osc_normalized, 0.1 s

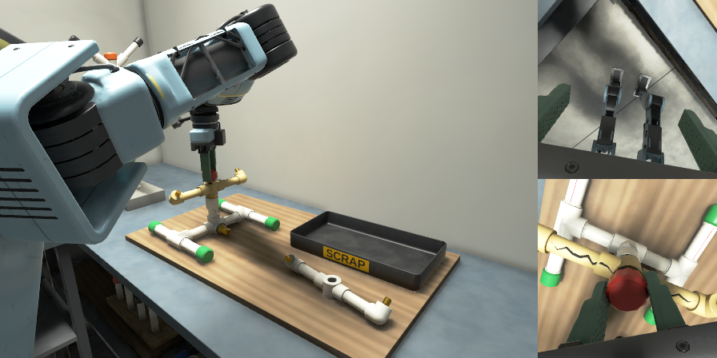R 555 -228 977, 0 1 -100, 100 4 0, 37. L 352 99 1053, 0 0 -100, 0 -100 0, 110. Base. Camera -303 -540 1235, 94 17 -30, 17 -98 -4

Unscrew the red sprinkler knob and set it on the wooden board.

[-0.001, 0.005, 0.001, 0.000, -0.001, 0.348, 0.51, 0.000, 0.000, 0.000, 0.000, 0.000, 0.000, -1.00, 0.000, 0.000, 0.000]
